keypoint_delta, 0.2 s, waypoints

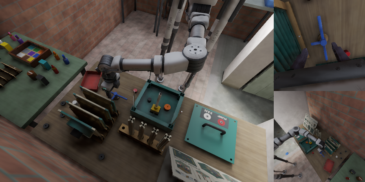R -118 658 421, 1 100 0, 42 0 91, 70. Base. Camera 748, 3 84 54, 100 -3 0

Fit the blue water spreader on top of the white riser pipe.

R500509500498501501502501500 B500500500
